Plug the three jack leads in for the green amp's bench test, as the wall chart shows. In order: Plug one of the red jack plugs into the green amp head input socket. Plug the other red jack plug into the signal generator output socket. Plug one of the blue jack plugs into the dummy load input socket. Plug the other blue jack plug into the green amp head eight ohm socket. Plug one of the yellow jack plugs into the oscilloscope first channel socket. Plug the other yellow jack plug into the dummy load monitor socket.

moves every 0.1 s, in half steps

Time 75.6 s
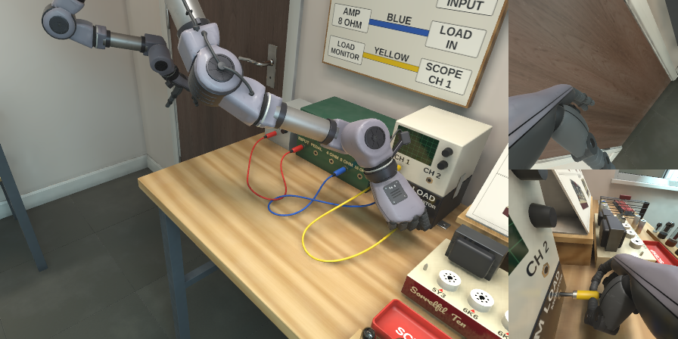C532 R585629403536589529538515409003t515533608i522556610m505545563r488543556l472540551e480559424 L430643591475594524415491448096t515512623i526395624m505394625r484394622l460398603e347562553

R505500504
hold
hold
R508498507504500495500t502508497i500493496
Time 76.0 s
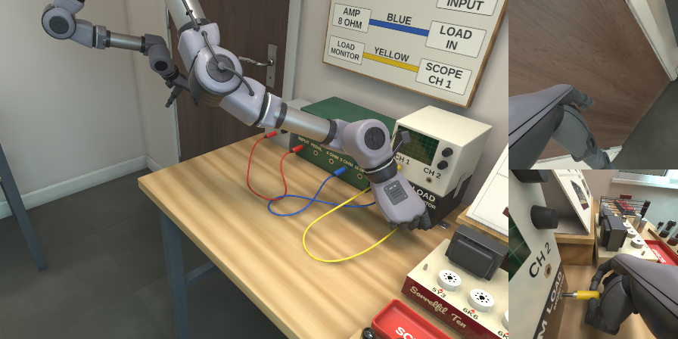C532 R586629403537588530538516409003t515533608i522556610m505545563r488543556l472540551e480559424 L430643591475594524415491448096t515512623i526395624m505394625r484394622l460398603e347562553

R514498512507500492500t503514493i499487491m500500501r500500501l500500501
R515500516508502491500t504522488i498480486
R515498516508502491500t505526484i498477482
R517496517507502492500t506528482i498475480l500501499
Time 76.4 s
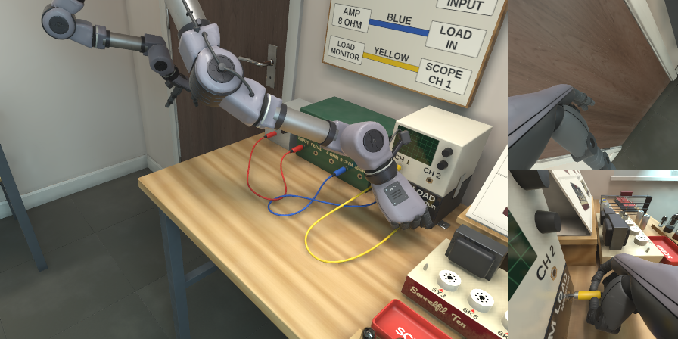C532 R588629405542584534537518409000t512535607i522556609m505545564r488543557l472540552e480560425 L430643591475594524415491448096t515512623i526395624m505394625r484394622l460398603e347562553

R520494520505502494500m500500499r500500499
R521494524504502495500i498474479
R523492525502502494500
R523490525504502493500
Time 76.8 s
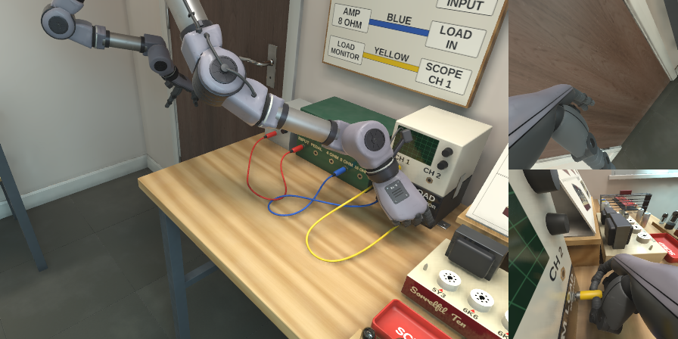C532 R590628407545582534535519408000t510537607i522557610m505545563r488543556l472540551e482561427 L430643591475594524415491448096t515512623i526395624m505394625r484394622l460398603e347562553

R523490525
R523492523503498497500
R524494521500494500500
hold
